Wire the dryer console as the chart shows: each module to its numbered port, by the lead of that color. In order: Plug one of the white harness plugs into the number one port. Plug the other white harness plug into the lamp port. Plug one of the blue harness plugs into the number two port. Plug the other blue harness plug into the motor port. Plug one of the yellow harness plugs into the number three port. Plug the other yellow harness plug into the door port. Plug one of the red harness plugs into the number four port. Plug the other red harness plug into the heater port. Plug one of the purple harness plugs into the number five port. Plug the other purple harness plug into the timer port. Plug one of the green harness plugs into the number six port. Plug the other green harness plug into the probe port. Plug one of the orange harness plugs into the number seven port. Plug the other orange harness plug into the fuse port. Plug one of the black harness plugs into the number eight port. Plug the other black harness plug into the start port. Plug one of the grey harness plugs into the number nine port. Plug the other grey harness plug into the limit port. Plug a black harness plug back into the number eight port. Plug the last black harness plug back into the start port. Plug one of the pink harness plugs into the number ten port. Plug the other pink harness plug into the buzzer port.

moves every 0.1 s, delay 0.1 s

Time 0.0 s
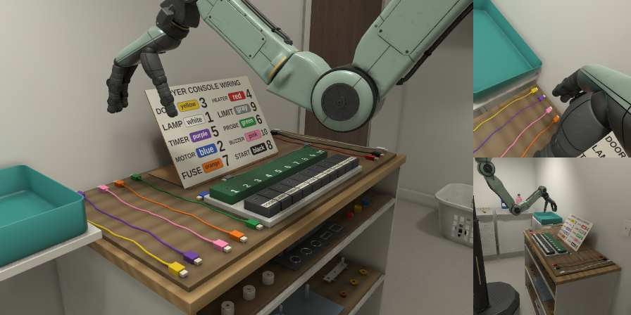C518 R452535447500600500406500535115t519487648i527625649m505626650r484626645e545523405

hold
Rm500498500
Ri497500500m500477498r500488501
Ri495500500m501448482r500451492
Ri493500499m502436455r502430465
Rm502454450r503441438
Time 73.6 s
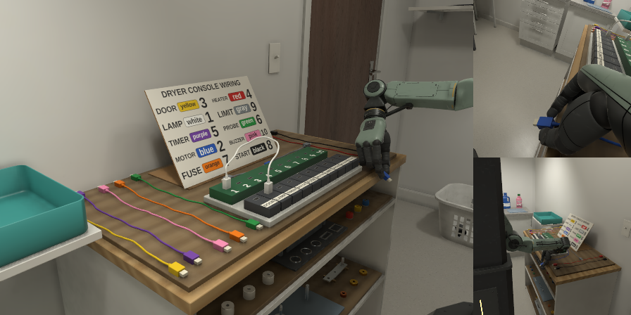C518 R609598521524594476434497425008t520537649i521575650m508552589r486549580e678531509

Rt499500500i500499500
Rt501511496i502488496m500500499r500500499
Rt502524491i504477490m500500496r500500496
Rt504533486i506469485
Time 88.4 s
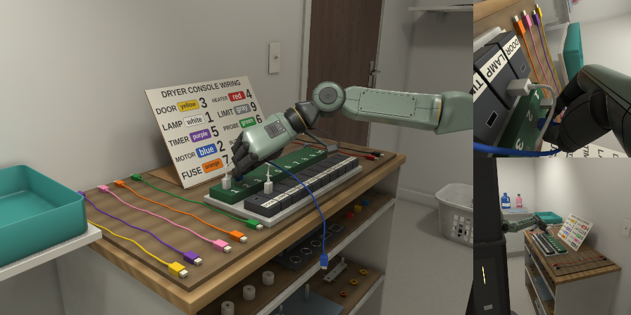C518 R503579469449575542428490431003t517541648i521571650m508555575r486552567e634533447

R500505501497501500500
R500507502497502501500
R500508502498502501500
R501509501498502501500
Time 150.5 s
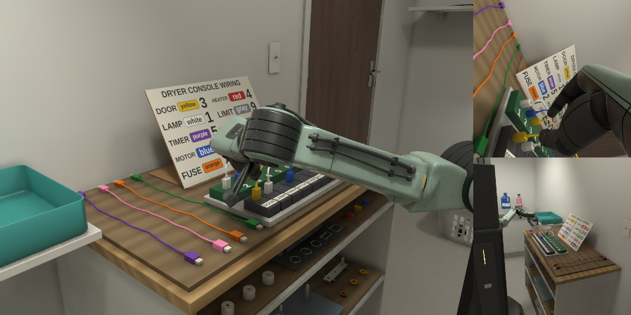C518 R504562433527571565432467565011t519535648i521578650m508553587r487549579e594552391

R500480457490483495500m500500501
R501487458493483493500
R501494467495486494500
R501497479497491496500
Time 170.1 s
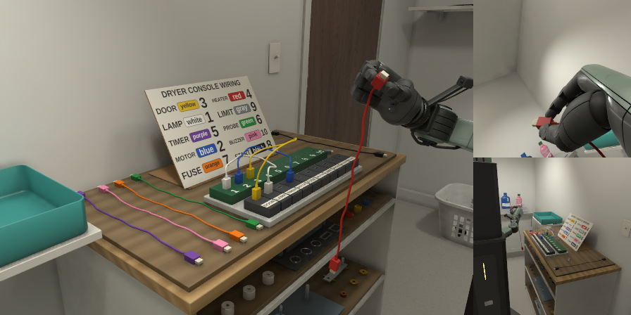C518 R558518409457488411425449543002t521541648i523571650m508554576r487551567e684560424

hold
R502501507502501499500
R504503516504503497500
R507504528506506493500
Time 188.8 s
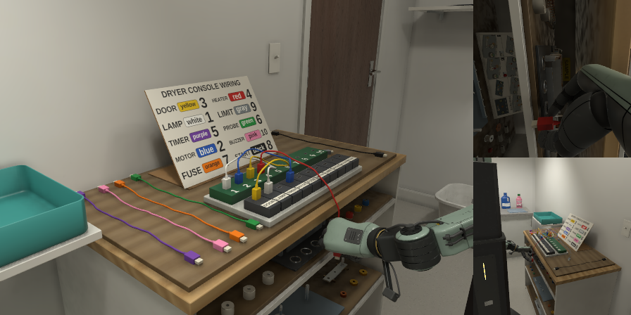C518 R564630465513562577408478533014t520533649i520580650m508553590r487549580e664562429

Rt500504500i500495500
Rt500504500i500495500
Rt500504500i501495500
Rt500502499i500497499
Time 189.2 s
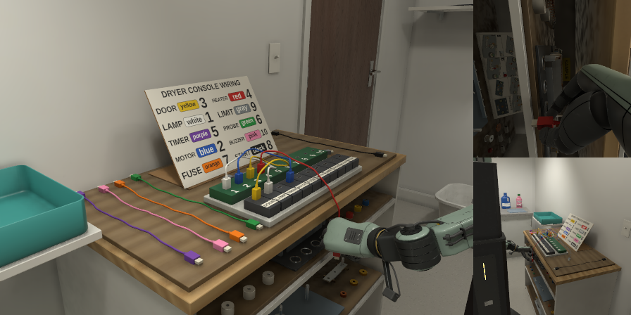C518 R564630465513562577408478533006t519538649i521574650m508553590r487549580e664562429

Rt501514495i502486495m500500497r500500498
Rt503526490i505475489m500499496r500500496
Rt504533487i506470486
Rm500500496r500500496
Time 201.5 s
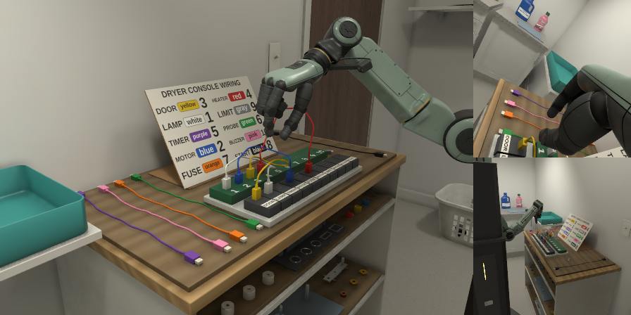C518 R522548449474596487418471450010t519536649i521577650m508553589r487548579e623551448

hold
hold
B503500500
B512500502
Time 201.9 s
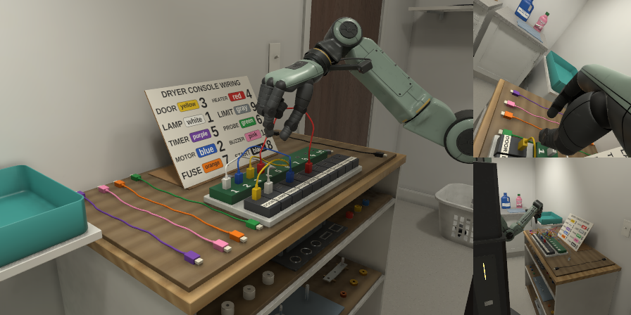C518 R522548449474596487418471450010t519536649i521577650m508553589r487548579e624551448

B526500504
R498501497 B537500506
B543500507
B542500507
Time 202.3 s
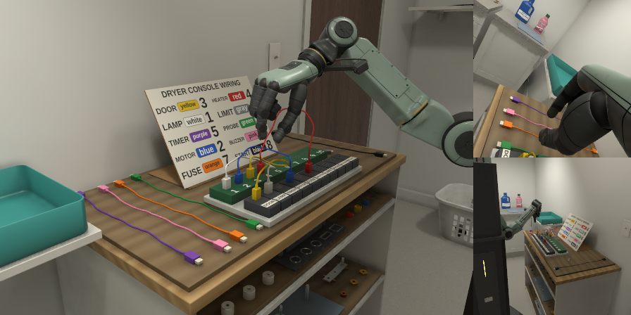C518 R516548440474596486419471449010t519536649i521577650m508553589r487548579e617551440

B534500506
B521500504
hold
hold
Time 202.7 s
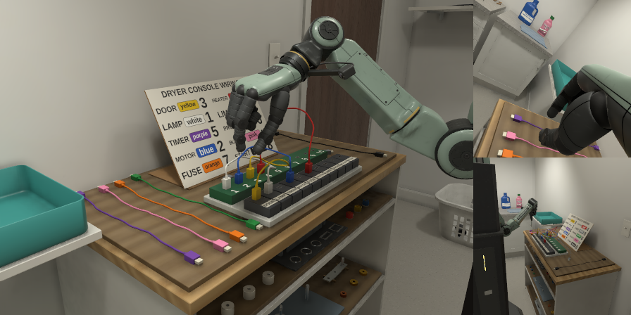C518 R506548425475596486420471447010t519536649i521577650m508553589r487548579e608551427

hold
hold
hold
hold
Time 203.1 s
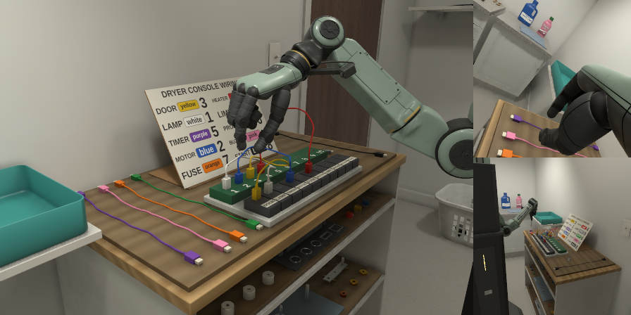C518 R507548426474596486420471448010t519536649i521577650m508553589r487548579e608551427

hold
hold
hold
hold
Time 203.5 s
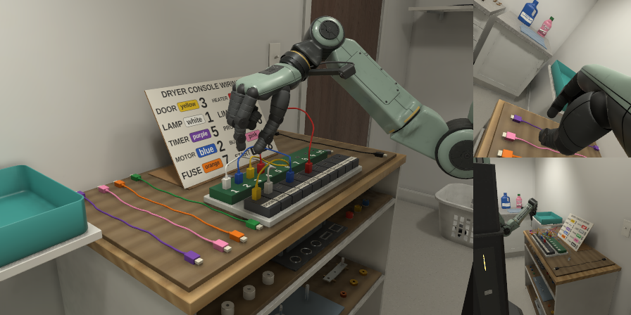C518 R507548425474596486420471448010t519536649i521577650m508553589r487548579e608551427

R495504497501498499500t500503500i500498500
R488509494501496498500t500505500i500495500
R480515490502494497500t500505500
R472520487502492496500t500505500i500495500
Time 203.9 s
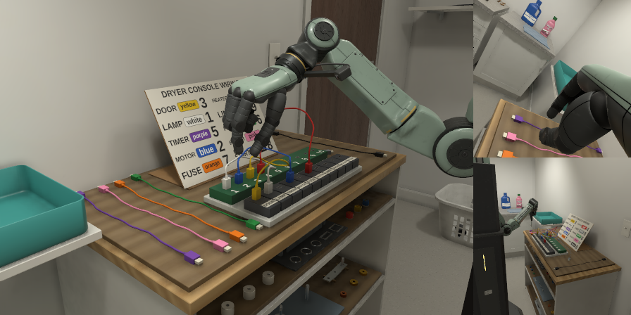C518 R505550424476596486421473445007t519538649i521575650m508553589r487548579e606550427

R468524484503490495500t500505500i500495500
R467525484503490494500t500501500i500499500
R469523485502491494500t501507498i501493498m500500499r500500499
R471520487502491493500t500501500i500499500m500499500r500500501
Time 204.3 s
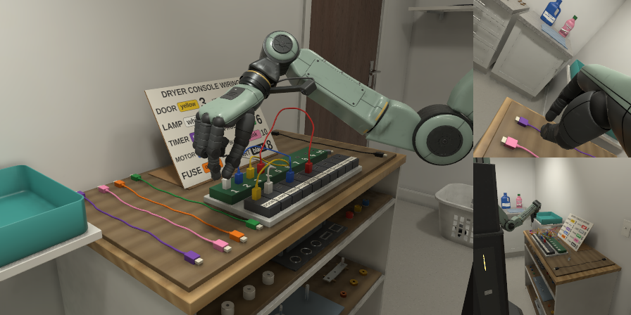C518 R492560418487598487428482433000t519543649i521570650m508553589r487548579e594543426

R475517489501493493500t501504499i501496499r500501500
R479515490501494493500t501509497i502491497m500500497r500501497
R482514491501495493500t502515494i503485494m500500496r500500496
R483512492501497493500t501512496i502489496m500500496r500500496
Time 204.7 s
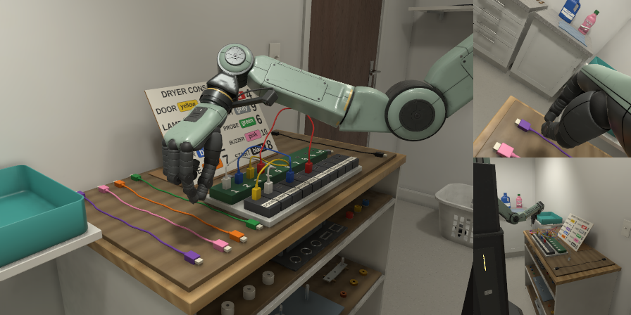C518 R481569412500599488435491425000t520548647i523564649m508552589r487549579e579531426

R485514493502498495500t500503499i500497499m500500496r500500497
R488518494502500498500t499497501i499502501m500500496r500500497
R492522495503501499500i499502501m500500496r500500497
R496523497503502501500t499495501i499505501m500500501r500500501
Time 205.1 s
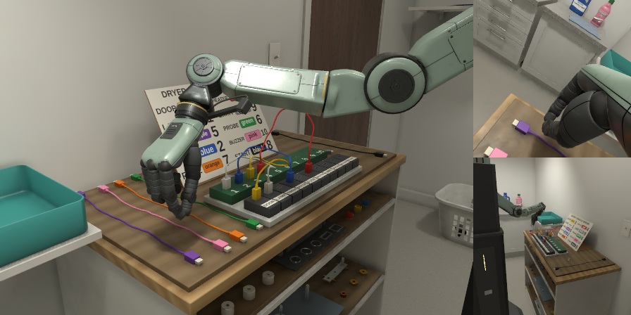C518 R475576409509599490437498422000t520549647i523564649m508553583r487549574e569519425

R498520499502503502500m500500504r500499507
R500516500t500498501i499502501
R500509500501502501500i500500501m500500503
R500504500m500500503
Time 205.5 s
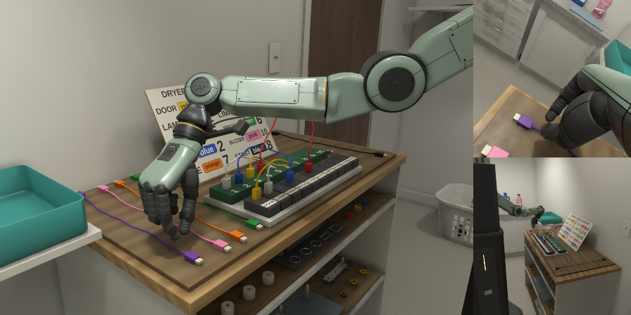C518 R474585409508599493435500424000t519544648i522569650m508552585r487548579e569519424

Rm500500504
hold
hold
R500505500t500501500i500499500
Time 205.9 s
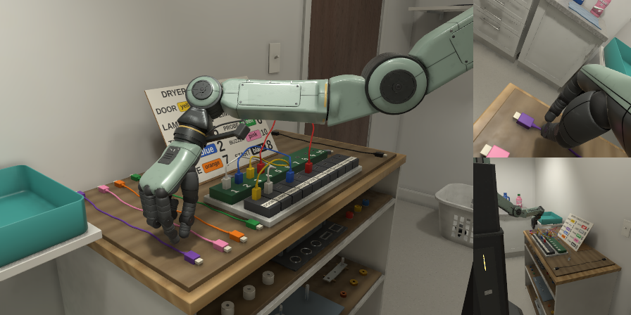C518 R473586409508599493434500425000t519544649i522568651m508552589r487548580e569520424

R500510499
R502514498
R504514497
R508510493
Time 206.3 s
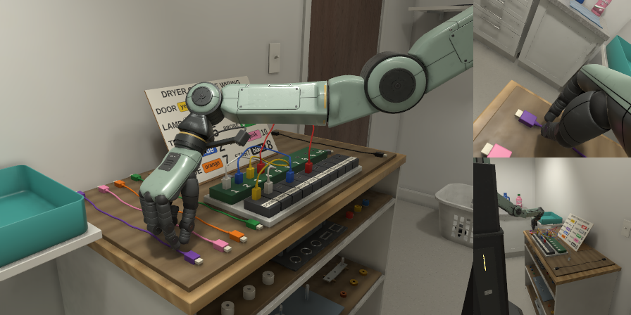C518 R474589408508599493434500425000t519545649i522567651m508552590r487548580e569519424

R512504490500499500500
R515501487
R516500486
R517501485
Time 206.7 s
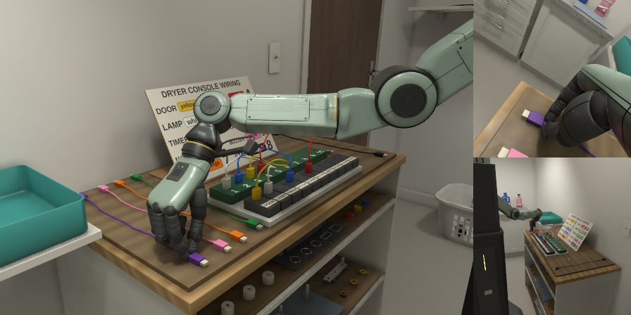C518 R478592404508599494434500424000t519545649i522567651m508552590r487548580e574526421

R517500485
R517500485
R517500486500500500500
R515502487
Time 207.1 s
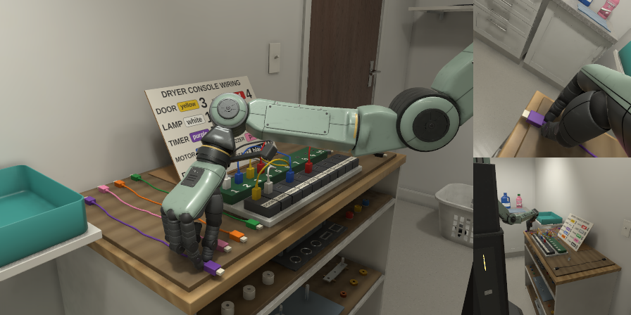C518 R486592398508600494434500425000t519545649i522567651m508552590r487548580e583536418

R514503487
R512504489
R510504492
R507504494
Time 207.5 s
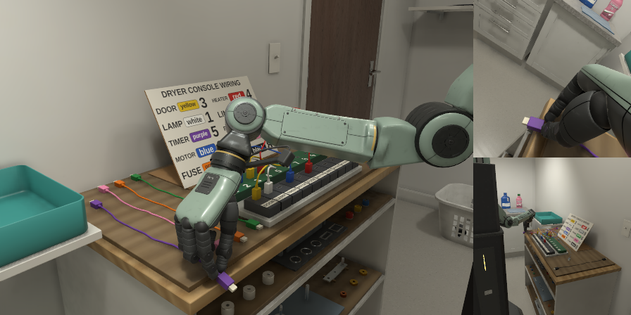C518 R492593392507600494434500425000t519545649i522567651m508552590r487548580e590541415

R504502495
R503501497
hold
R500500500
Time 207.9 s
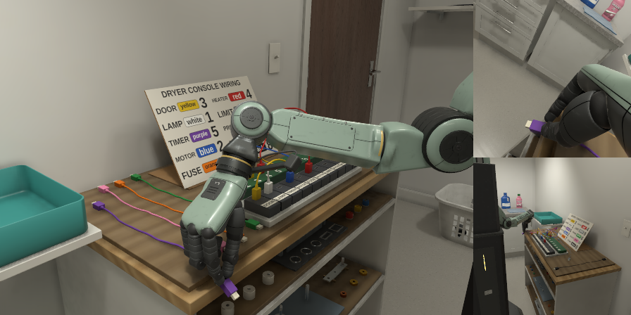C518 R494594390507600494434500425000t519545649i522567651m508552590r487548580e592543414

hold
Rt501499500i500501500
Rt500496500i499504499
R500499500t500492500i499508499
R500498500t500490500i499510500
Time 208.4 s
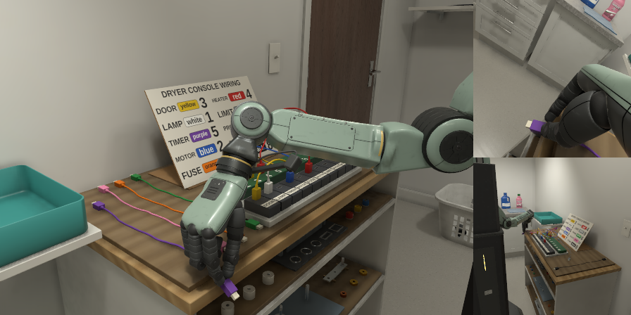C518 R494594390508600494434500425000t519544649i522568650m508552590r487548580e592543414

R500498500t500490500i499510500
R500498500
R500498500499500500500
R502500501495499498500
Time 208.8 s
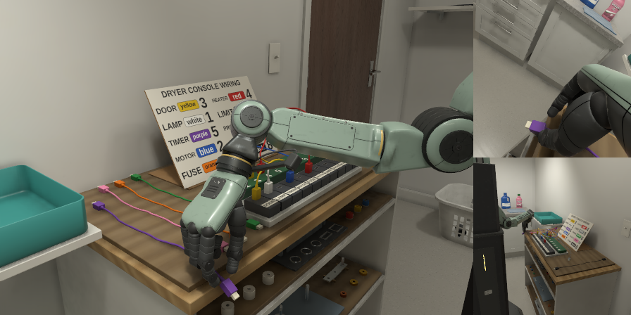C518 R494594390508600494434500425014t519533649i521579650m508552590r487548580e592543414

R503503502491498496500
R504503502486498494500
R505502503483498492500
R503504502487499494500
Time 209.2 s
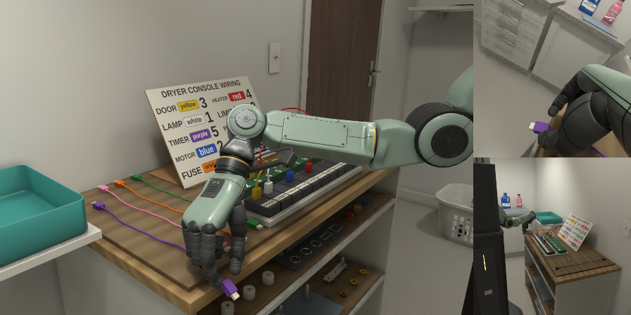C518 R496594390513597481436494423015t519532649i520580650m508552590r487548580e589541417

R501508501494500497500
R500509500498500499500
R497508501
R496505502
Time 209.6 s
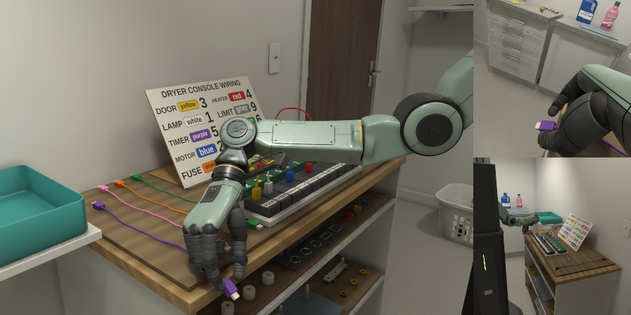C518 R497597390520593469436488424015t519532649i520580650m508552590r487548580e585537420

R497502502
hold
R500500501
hold
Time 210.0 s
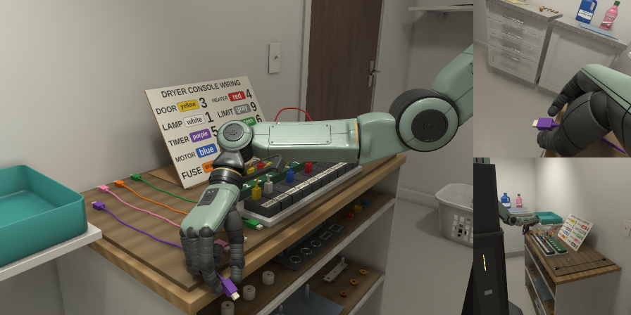C518 R495598391519593469436488424016t520532649i520580650m508552590r487548580e583536421

hold
Rt499503500i500499500
Rt499506500i500496500
hold
Rt499505500i500496500
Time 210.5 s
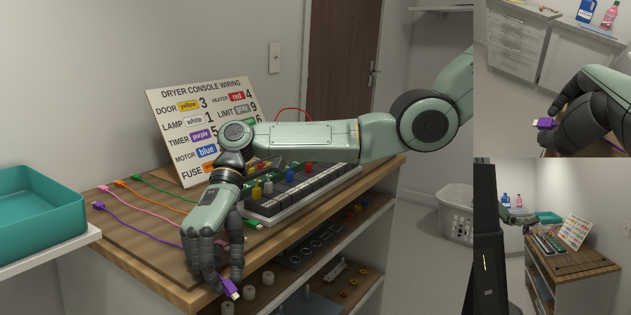C518 R496598391519593469436488424012t521534649i521579650m508552590r487548580e584536421

Rt499505500i501496500
Rt499505500i501496500
Rt499505499i501496500
Rt499506498i500495499
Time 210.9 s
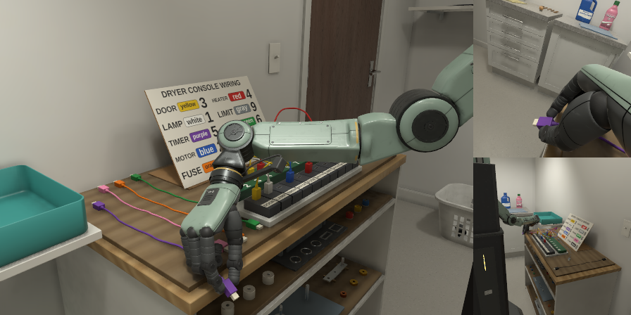C518 R496598391519593469436488424005t521540649i521575650m508552590r487548580e584536421

Rt501518494i503483494m500500497r500501497
Rt502524491i504477491m500499496r500500496
Rt501516494i502484494
Rt501514495i501487495m500500496r500500497
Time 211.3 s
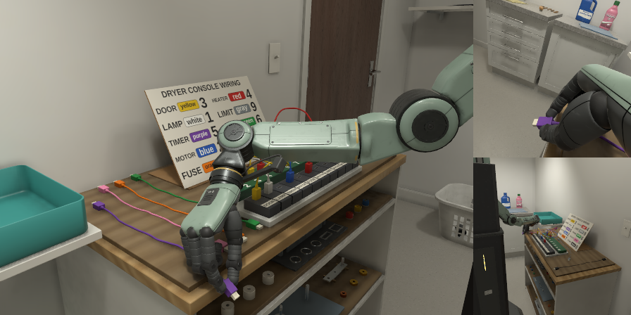C518 R496598391519593469436488424002t521542649i522573650m508552587r487549577e584536421

Rm500500496r500500497
Rm500500496r500500497
Ri502486496m500500496r500501497
R500499500m500500496r500501497
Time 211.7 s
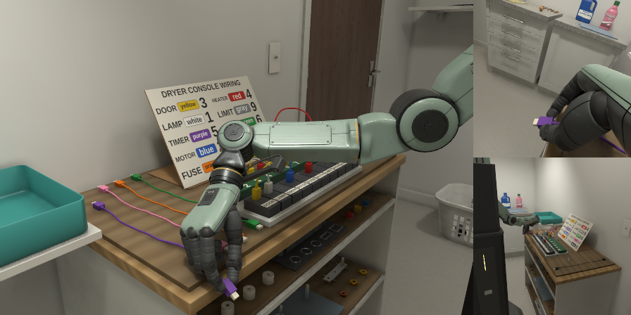C518 R496598391519593469436488424002t521542648i521573649m508552582r487548573e584536421

R500495500500499501500
R501491500499499503500m500501497r500501497
R503484498499498505500
R506478496499497506500t501515495i503484494m500501498r500501498
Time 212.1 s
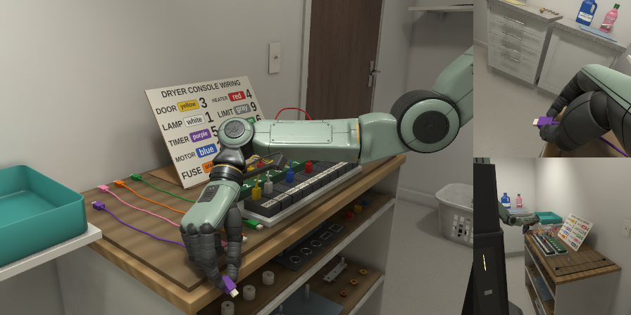C518 R495596391517593469437486424002t520542648i521574650m508552578r487550570e585537421

R508471494498498509500m500501498r500502498
R511467493497499510500t501518494i503481493m500501499
R512465494497501511500t502522492i503478492
R512465494497504512500t503527490i505474490
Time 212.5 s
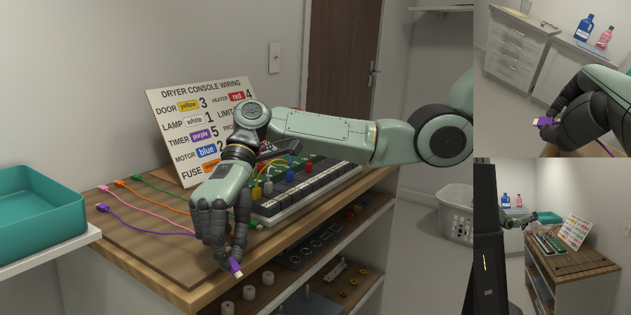C518 R498584389506594467442477422002t520542648i521573649m508554576r487552567e593543419

R513462495496506512500t504530488i506471488
R513457495494508513500t504531487i505469486
R513452495493509513500
R514447494492509513500
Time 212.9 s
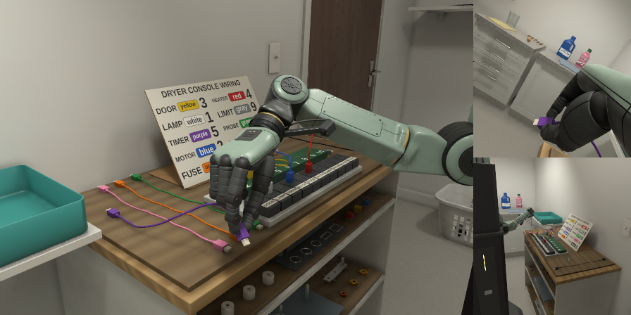C518 R503567386484591463441461429002t519543648i521573649m508554576r487552567e607551418

R515442494490509513500
R515440494488508513500
R515439494487507512500
R515439494487506511500
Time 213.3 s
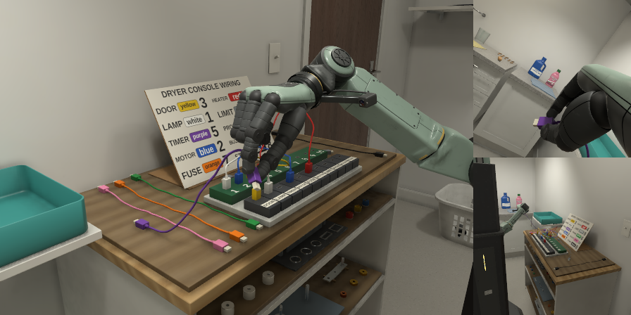C518 R508541383461580455442440444002t519543648i521573649m508554576r487552567e618556416

R514438493487505511500
R514439493486504511500
R514441494485503510500
R514443495485502509500
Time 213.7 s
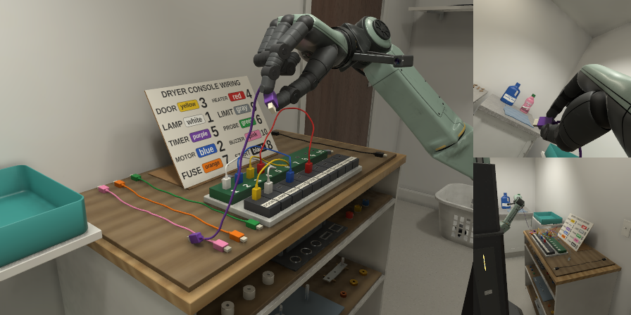C518 R514513380445563445450422462002t519543648i521573649m508554576r487552567e621557415

R514455498487501507500
R516473501489501503500
R519498506491502498500
R523522512494503494500
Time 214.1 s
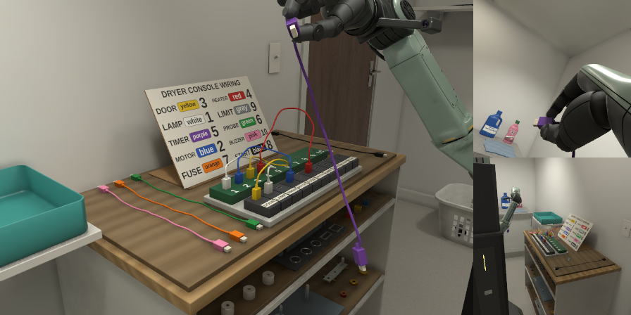C518 R521493379438546436457412479002t520543648i521573649m508554576r487552567e623558415

R525534521496505491500
R526536530497507489500
R527532539498508488500t506531487
R528524546499510488500
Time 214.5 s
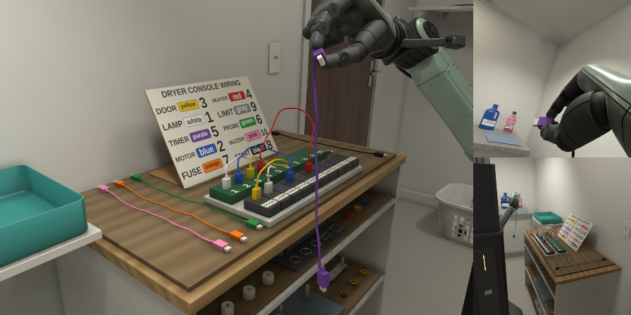C518 R532506388439549437445417489002t520543648i521573649m508554576r487552567e642561412

R528519550499511488500
R527516551498511488500
R526514550497511488500
R525514549495511489500
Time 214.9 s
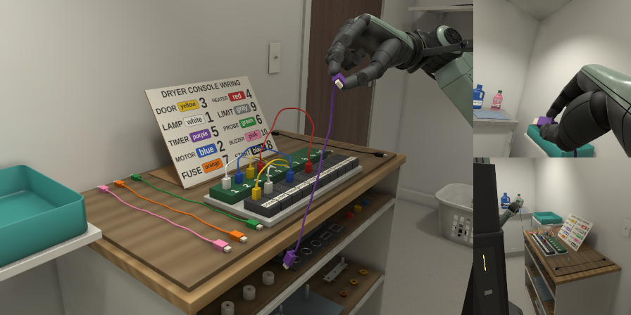C518 R544515409439557445431428502002t521542648i521573649m508554576r487552567e652562408

R524514549494511489500
R525514550495512489500
R524515553497513489500
R518516552503512489500
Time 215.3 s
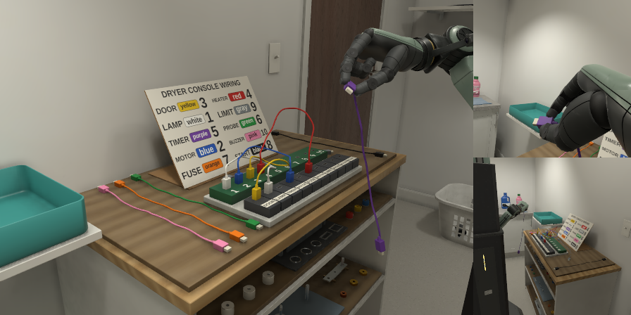C518 R555521431439562451423440521002t521542648i521573649m508554576r487552567e653562406

R508516551509510490500
R492518550515506492500
R479519548521501494500
R469520546527496495500
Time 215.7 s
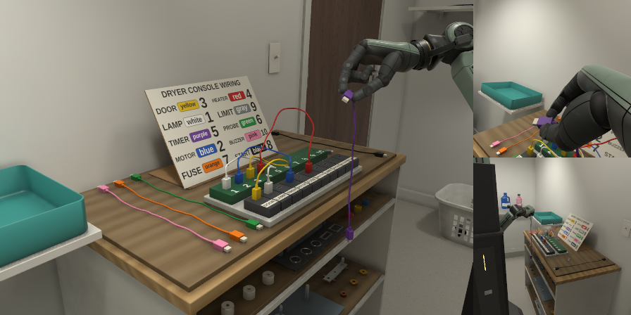C518 R559529454441574467419448526002t521542648i521573649m508554576r487552567e648562414

R463520545530494495500
R461521543530494494500
R462521541530493494500
R467522535530490494500
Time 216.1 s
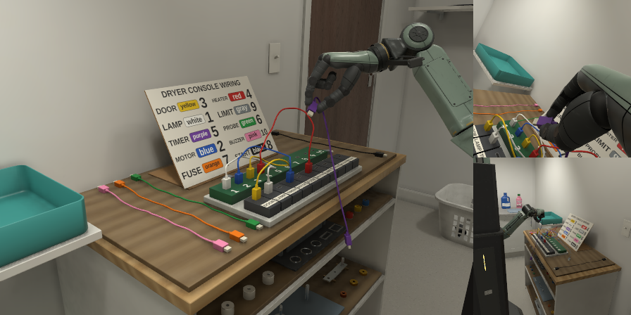C518 R544539475449586496414449498002t521542648i521573649m508554576r487552567e637559429

R473524528529488494500
R479526519527486495500
R485527511526484496500
R489527508526482497500
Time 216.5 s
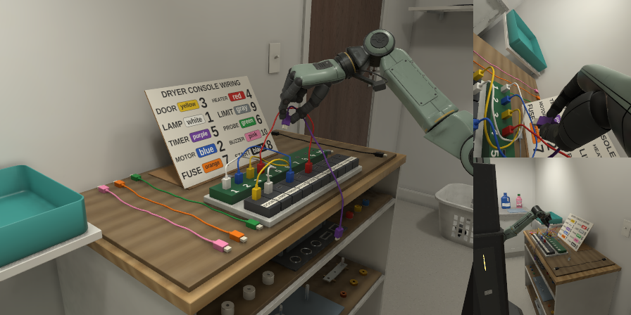C518 R532550488455586524414465463002t521542648i521573649m508554576r487552567e629556436

R491528506524481497500
R491528506519483497500
R492528506515486496500
R493527506509490496500t502532486
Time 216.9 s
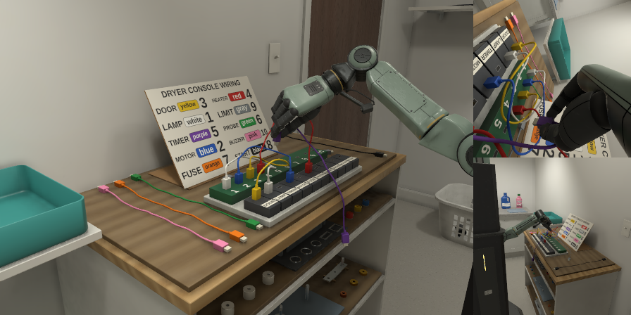C518 R527562492450577539427487432002t521542648i521573649m508554576r487552567e628556436

R495524504503494496500
R496519503499498496500
R497515502498500497500t503529488i506471488
R499509501498500498500t503526490i505474490m500500499
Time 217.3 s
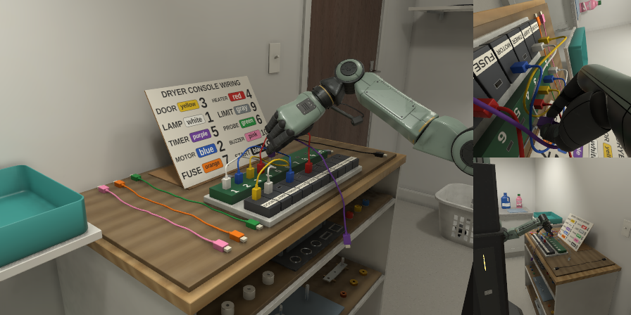C518 R525572494450577540434497425002t520543648i521573649m508554576r487552567e625554438

R500505500t501519494i503481494r500500499
Rt501515496i503486496
Rt501515495i501485495
Rt501516495i502484495r500500501
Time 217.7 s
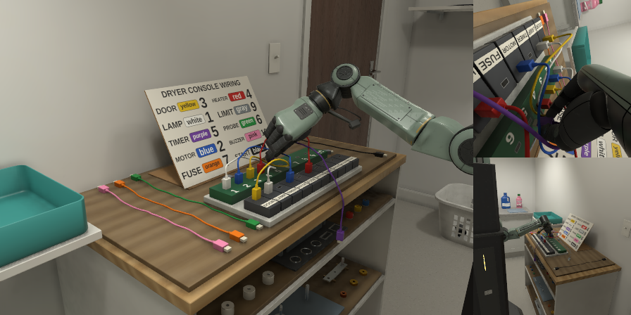C518 R524575495452579539434497425002t520542649i522573650m508554575r487552566e625554438

hold
hold
hold
hold
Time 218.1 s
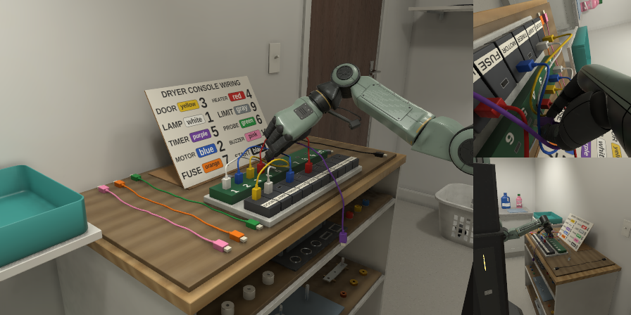C518 R524575495452579539434497425002t520542649i521574650m508554575r487552567e625554438

hold
hold
hold
hold
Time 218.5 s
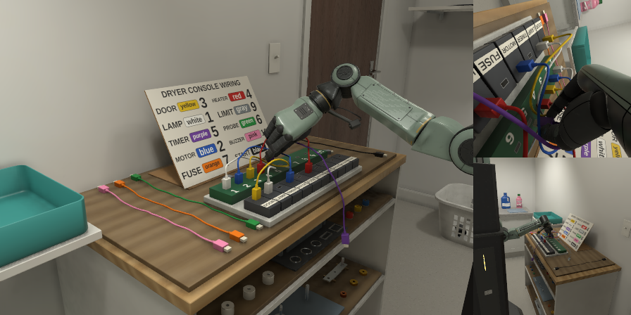C518 R524575495452578539434497425002t520542649i521574650m508554575r487552567e625554438

hold
hold
hold
hold
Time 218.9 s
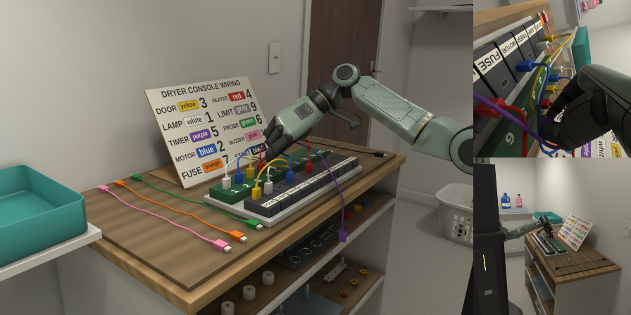C518 R525575495452578539434497425002t520542649i521574650m508554575r487552567e625554438

hold
hold
hold
hold
